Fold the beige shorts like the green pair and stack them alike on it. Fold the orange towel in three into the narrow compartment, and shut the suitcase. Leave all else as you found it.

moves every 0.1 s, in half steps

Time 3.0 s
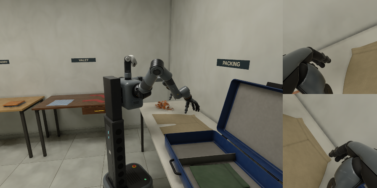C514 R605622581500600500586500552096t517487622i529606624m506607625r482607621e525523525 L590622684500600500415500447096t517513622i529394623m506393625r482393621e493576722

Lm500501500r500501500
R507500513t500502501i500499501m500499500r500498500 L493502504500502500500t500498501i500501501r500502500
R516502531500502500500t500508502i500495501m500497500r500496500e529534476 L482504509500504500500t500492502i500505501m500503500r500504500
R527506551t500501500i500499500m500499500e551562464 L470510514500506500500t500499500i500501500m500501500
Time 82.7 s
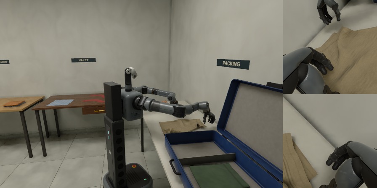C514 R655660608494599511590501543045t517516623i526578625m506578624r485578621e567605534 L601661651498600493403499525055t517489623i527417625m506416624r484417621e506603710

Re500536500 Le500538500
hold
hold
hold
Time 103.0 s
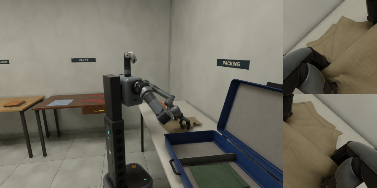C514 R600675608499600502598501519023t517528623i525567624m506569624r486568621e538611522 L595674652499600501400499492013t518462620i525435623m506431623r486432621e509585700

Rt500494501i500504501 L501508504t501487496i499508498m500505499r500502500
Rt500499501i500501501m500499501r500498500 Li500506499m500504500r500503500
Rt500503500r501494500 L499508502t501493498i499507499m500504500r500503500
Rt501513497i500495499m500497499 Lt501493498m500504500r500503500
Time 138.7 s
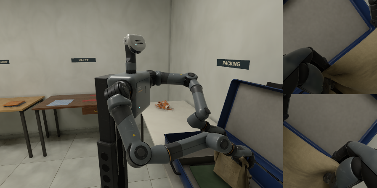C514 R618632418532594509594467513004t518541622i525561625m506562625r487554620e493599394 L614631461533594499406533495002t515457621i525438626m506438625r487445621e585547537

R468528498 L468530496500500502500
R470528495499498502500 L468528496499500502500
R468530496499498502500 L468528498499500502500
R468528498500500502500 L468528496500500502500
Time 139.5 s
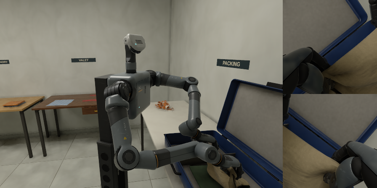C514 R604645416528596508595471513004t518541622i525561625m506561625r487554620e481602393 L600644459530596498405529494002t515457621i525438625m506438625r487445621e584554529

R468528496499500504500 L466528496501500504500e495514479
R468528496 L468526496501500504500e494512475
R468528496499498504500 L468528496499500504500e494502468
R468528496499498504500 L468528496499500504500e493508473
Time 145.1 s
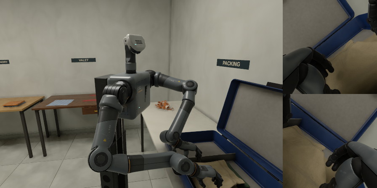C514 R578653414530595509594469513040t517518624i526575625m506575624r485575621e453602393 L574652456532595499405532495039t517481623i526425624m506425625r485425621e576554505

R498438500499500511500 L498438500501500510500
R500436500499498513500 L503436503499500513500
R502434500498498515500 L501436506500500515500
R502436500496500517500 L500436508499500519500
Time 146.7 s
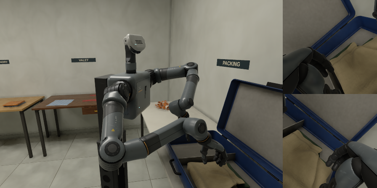C514 R577622413499600504599500515040t517518624i526575625m506575624r485575621e470586377 L573621461500600497400500495039t517481623i526425624m506425625r485425621e584529529

hold
hold
hold
B500500498
B500500492
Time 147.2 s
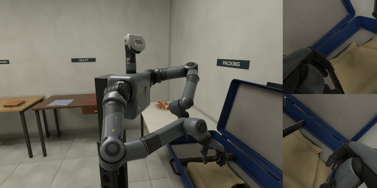C514 R577622413499600504599500515040t517518624i526575625m506575624r485575621e470586377 L573621461500600497400500495039t517481623i526425624m506425625r485425621e584529529

B500500482
B500500471
R497500497 L497500497 B500500461
B500500453
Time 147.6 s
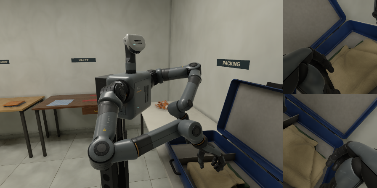C514 R569622404500600504600500506040t517518624i526575625m506575624r485575621e461586377 L569621452500600497400500504039t517481623i526425624m506425625r485425621e586529520

L497498497500502500500 B500500446
B500500439
R498500500 L500500500 B500500433
B500500427
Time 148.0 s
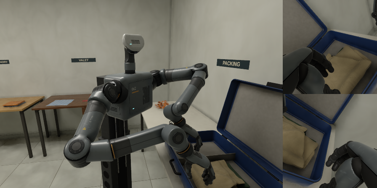C514 R550622387500600504599500487040t517518624i526575625m506575624r485575621e439586381 L559621434499600497403500524039t517481623i526425624m506425625r485425621e588529500

B500500423
B500500420
B500500418
B500500417
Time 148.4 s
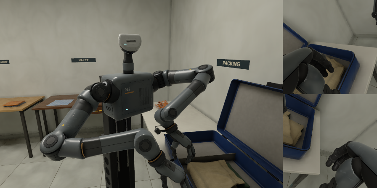C514 R522622371501600504593500464040t517518624i526575625m506575624r485575621e413586391 L541621415498600498411500546039t517481623i526425624m506425625r485425621e585529473

B500500417
B500500418
B500500420
B500500424
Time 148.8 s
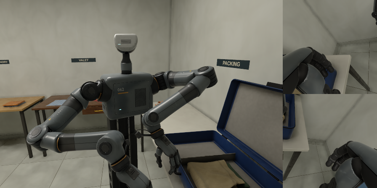C514 R490622363502600504582500443040t517518624i526575625m506575624r485575621e390586408 L520621400498600498425500566039t517481623i526425624m506425625r485425621e576529446

B500500429
B500500436
B500500443
B500500451
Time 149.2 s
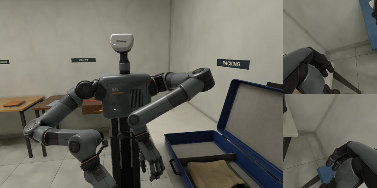C514 R465622362503600503570500429040t517518624i526575625m506575624r485575621e374586426 L501621393498600499438500579039t517481623i526425624m506425625r485425621e564529426

R502500500 B500500459
L502500501 B500500468
B500500477
B500500486
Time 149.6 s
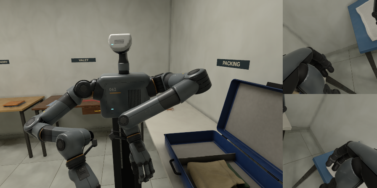C514 R453622363503600503563500423040t517518624i526575625m506575624r485575621e367586436 L492621391498600499445500584039t517481623i526425624m506425625r485425621e556529417

R504498501 L504500501 B499500495
B495500500
B488500501
B480500501
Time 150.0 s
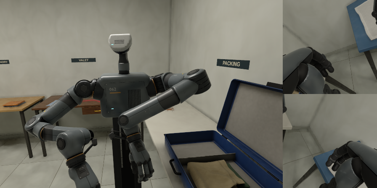C514 R453622365503600503563500422040t517518624i526575625m506575624r485575621e367586439 L491622393497600499446499584039t517481623i526425624m506425625r485425621e556529419

L498496507 B473500500
B466500500
R499498504 B459500500
L500498502 B453500500
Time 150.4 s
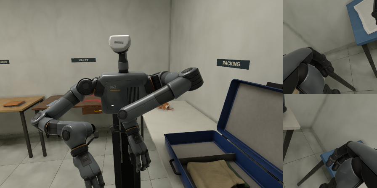C514 R450622381503600503563500422040t517518624i526575625m506575624r485575621e365586453 L489621409498600499446500584039t517481623i526425624m506425625r485425621e554528433

B447500500
B442500500
B438500500
B434500500
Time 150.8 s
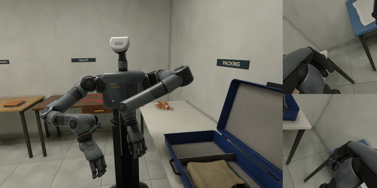C514 R447622406503600503563500422040t517518624i526575625m506575624r485575621e361586477 L486621435498600499446500584039t517481623i526425624m506425625r485425621e551528457

B431500500
B429500500
B428500500
B427500500
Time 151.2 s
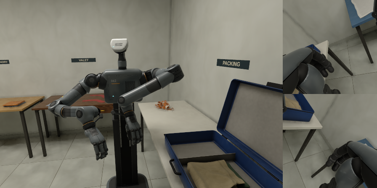C514 R443622437503600503563500422040t517518624i526575625m506575624r485575621e357586507 L481621465498600499446500584039t517481623i526425624m506425625r485425621e546528487

B427500500
B428500500
B430500500
B433500500
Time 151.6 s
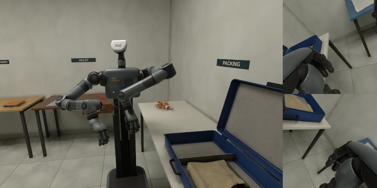C514 R438622467503600502563500422040t517518624i526575625m506575624r485575621e353586538 L477621496498600499446500584039t517481623i526425624m506425625r485425621e542528517

B436500500
B441500500
B446500500
B451500500
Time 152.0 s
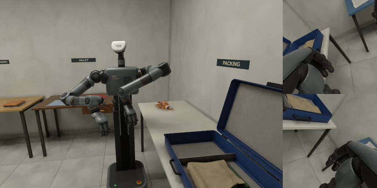C514 R435622492503600502563500422040t517518624i526575625m506575624r485575621e349586563 L474621520498600499446500584039t517481623i526425624m506425625r485425621e538528543

L500502498500498500500 B457500500
B464500500
L501502496500500500500 B470500500
B478500500
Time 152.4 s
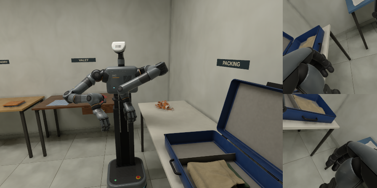C514 R433622507503600502563500422040t517518624i526575625m506575624r485575621e347586580 L471621535498600498445500584039t517481623i526425624m506425625r485425621e536529559

B485500500
hold
B499500503
B501500508
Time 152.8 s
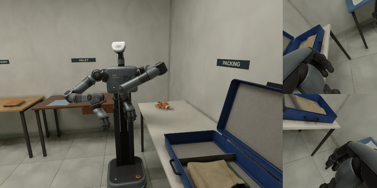C514 R433622509503600502563500423040t517518624i526575625m506575624r485575621e347586583 L472621537498600498445500583039t517481623i526425624m506425625r485425621e536529563

B501500515
B502500522
R503498503 B502500529
B503500536
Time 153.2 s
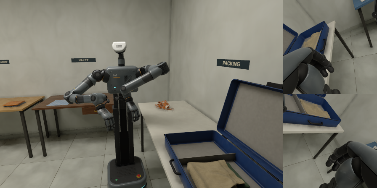C514 R443622507503600503569500427040t517518624i526575625m506575624r485575621e350586577 L479621538498600498439500579039t517481623i526425624m506425625r485425621e540529567

L502500500 B503500542
R501500498 B504500548
L502500500 B504500553
R502500501500498500500 B505500558
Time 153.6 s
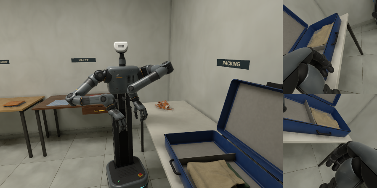C514 R463622506503600503579500438040t517518624i526575625m506575624r485575621e361586562 L495621542498600498428500570039t517481623i526425624m506425625r485425621e550529579

B505500563
B506500568
B506500573
L502500501 B506500577
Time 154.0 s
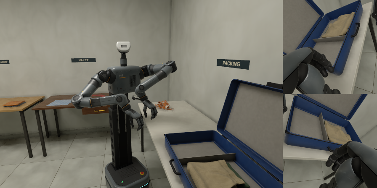C514 R491622509502600504590500456040t517518624i526575625m506575624r485575621e380586543 L515621550499600498416500554039t517481623i526425624m506425625r485425621e562528597

R502498501 B507500579
B507500582
B507500584
B507500587
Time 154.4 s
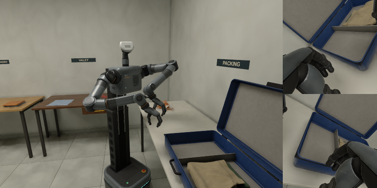C514 R524622520501600504598500479040t517518624i526575625m506575624r485575621e406586526 L536621566499600497405500532039t517481623i526425624m506425625r485425621e570528622

B507500588
B507501588
B507501587
B507501587
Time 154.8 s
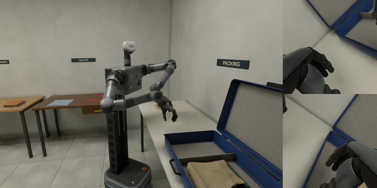C514 R553622540500600504600500505040t517518624i526575625m506575624r485575621e438586516 L554621588500600497400500506039t517481623i526425624m506425625r485425621e572528651

B507500585
B507500583
B507500580
B507500577
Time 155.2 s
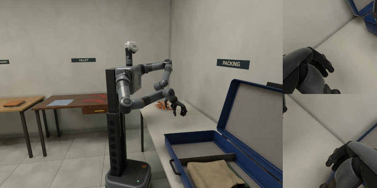C514 R576622565499600504596500528040t517518624i526575625m506575624r485575621e470586514 L565621611501600497402500482039t517481623i526425624m506425625r485425621e567528677

B507500574
B506500570
B505500565
R498500499 B505500560
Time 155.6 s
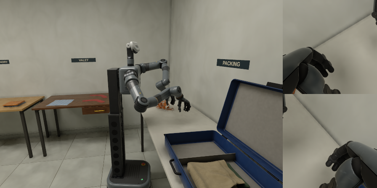C514 R590622589498600504588500547040t517518624i526575625m506575624r485575621e497586518 L570621633501600497407500463039t517481623i526425624m506425625r485425621e558528699

B505500555
L500500498 B504500549
B504500543
B503500536
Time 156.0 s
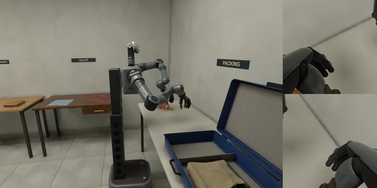C514 R596622608497600503581500559040t517518624i526575625m506575624r485575621e516586525 L570621648502600497413500450039t517481623i526425624m506425625r485425621e549529712

B503500529
B502500523
R499498496 B501500516
R499500496500502500500 L499498496 B501500509
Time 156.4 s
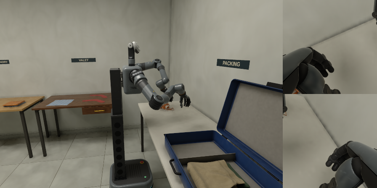C514 R598622616497600503577500564040t517518624i526575625m506575624r485575621e524586529 L570621655502600498417500445039t517481623i526425624m506425625r485425621e544529718

L499498496
hold
hold
hold
hold
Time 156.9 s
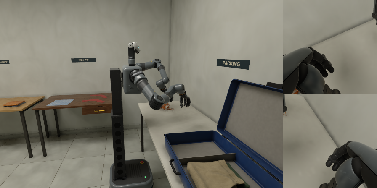C514 R599622616497600503577500564040t517518624i526575625m506575624r485575621e525586530 L570621654502600498417500445039t517481623i526425624m506425625r485425621e544529719

L498494523
L495488547500498502500t500501500i500499500m500499500r500499500
L493482570499496504500
L492480582499496504500
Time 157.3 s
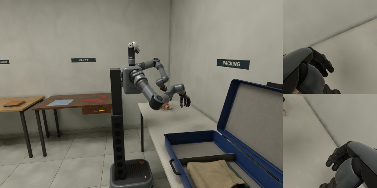C514 R599622616497600503577500564040t517518624i526575625m506575624r485575621e525586529 L570619663500600498417499444040t517482623i526425624m506425625r485425621e539525727

L490478591499496504500
L488476598499494504500t500501500m500499500r500499500
L488476600499492504500
L488478600499492504500i500499500
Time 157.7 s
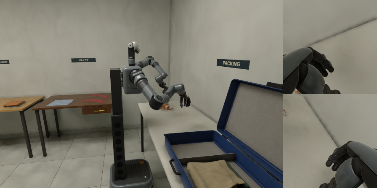C514 R599622616497600503577500564040t517518624i526575625m506575624r485575621e525586529 L568614684498600496420496440042t517482623i526424624m506424625r485424621e523520744

L488480600499492504500
L488480600499492504500t500501500
L488480600499492504500
L488480600499492504500i500499500m500499500r500499500
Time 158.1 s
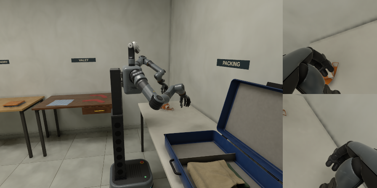C514 R598622616497600503577500564040t517518624i526575625m506575624r485575621e525586529 L565609706495600495424493436043t517483623i526424624m506424625r485424621e500519756

L488482600499492502500
L488484600497492503500t500501500
L486486600497490505500
L486486600497490505500r500499500
